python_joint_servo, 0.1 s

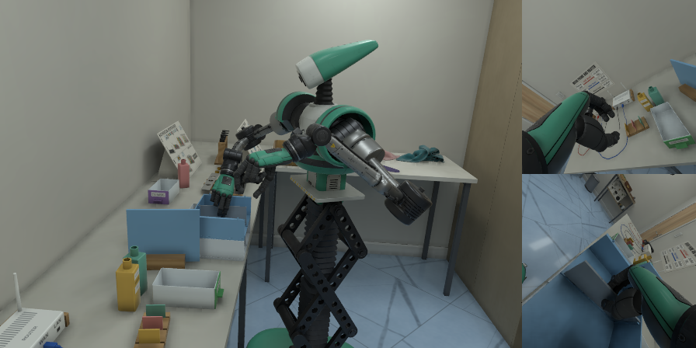R joints 47 50 -71 126 49 -52 -6, 364 -27 130, 23 -3 -97, 25 97 3, 1, tips 15 39 124, 23 55 125, 6 54 125, -10 42 60, -21 41 54. L joints -33 55 63 131 76 -69 4, 379 427 373, 34 -2 -94, -93 9 -34, 26, tips 15 -26 125, 23 -67 125, 7 -67 125, -10 -41 66, -22 -39 59. Torso joints 386. Base. Camera 627 1395 719, -26 -92 -29, -96 26 4
right.servo_j([0.822, 0.873, -1.245, 2.191, 0.861, -0.911, -0.113])
right.gripper.move(0.001)
right.move_thumb(0.015, 0.039, 0.124)
right.move_index(0.023, 0.055, 0.125)
right.move_middle(0.006, 0.054, 0.125)
right.move_ring(-0.010, 0.042, 0.060)
right.move_little(-0.021, 0.041, 0.054)
left.servo_j([-0.567, 0.966, 1.101, 2.278, 1.326, -1.201, 0.078])
left.gripper.move(0.026)
left.move_thumb(0.015, -0.026, 0.125)
left.move_index(0.023, -0.067, 0.125)
left.move_middle(0.007, -0.067, 0.125)
left.move_ring(-0.010, -0.041, 0.066)
left.move_little(-0.022, -0.039, 0.059)
torso.move(0.386)
base.move(0.000, 0.000, 0.000)

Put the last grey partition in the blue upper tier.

right.servo_j([0.817, 0.875, -1.248, 2.188, 0.857, -0.906, -0.115])
right.gripper.move(0.000)
right.move_thumb(0.015, 0.042, 0.123)
right.move_index(0.024, 0.054, 0.125)
right.move_middle(0.006, 0.053, 0.124)
right.move_ring(-0.010, 0.041, 0.060)
left.servo_j([-0.567, 0.967, 1.101, 2.277, 1.326, -1.201, 0.079])
left.move_index(0.024, -0.067, 0.126)
left.move_little(-0.021, -0.039, 0.059)
